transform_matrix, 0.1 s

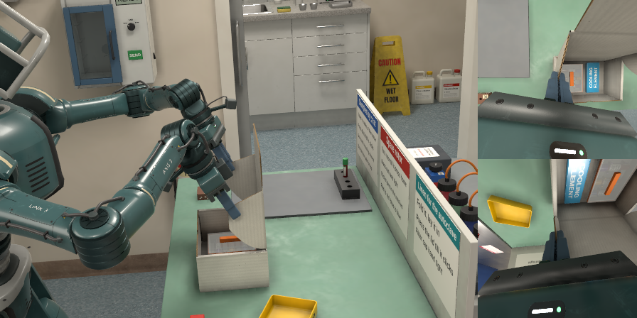R 539 -127 1095, 46 8 -89, -18 98 -1, 2. L 545 114 1100, 45 -11 -89, -24 -97 0, 2. Base. Camera 504 -1392 1716, 4 93 -37, 100 -7 -7
right matrix: -0.870 -0.181 0.458 0.539 -0.164 0.983 0.077 -0.127 -0.464 -0.008 -0.886 1.095; gripper: 0.002
left matrix: 0.859 -0.242 0.452 0.545 -0.217 -0.970 -0.109 0.114 0.464 -0.005 -0.886 1.100; gripper: 0.002
base: 0.000 0.000 0.000

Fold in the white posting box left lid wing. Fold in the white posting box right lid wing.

right matrix: -0.858 0.020 0.514 0.532 0.007 1.000 -0.027 -0.112 -0.514 -0.019 -0.857 1.089; gripper: 0.000
left matrix: 0.856 -0.044 0.515 0.537 -0.041 -0.999 -0.017 0.099 0.515 -0.006 -0.857 1.097; gripper: 0.000
